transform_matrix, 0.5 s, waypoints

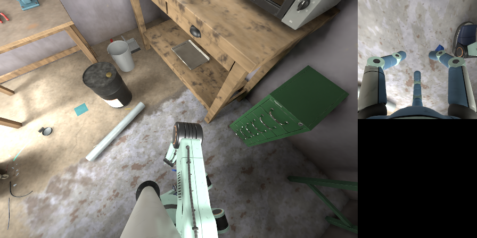R 13 315 209, 1 1 -100, -54 -84 -1, 55, tips 0 -36 147, 31 18 147, -31 18 147. Base. Head 69 69. Camera 43 262 1237, 13 34 -93, 93 -36 0
matrix: 0.844 -0.537 0.006 0.013 -0.537 -0.844 0.009 0.315 0.000 -0.011 -1.000 0.209; gripper: 0.055; thumb: 0.000 -0.036 0.147; index: 0.031 0.018 0.147; middle: -0.031 0.018 0.147
base: 0.000 0.000 0.000
head: 1.201 1.200

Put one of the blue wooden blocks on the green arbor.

matrix: 0.861 -0.509 0.005 -0.010 -0.509 -0.861 0.010 0.238 -0.001 -0.011 -1.000 0.147; gripper: 0.056
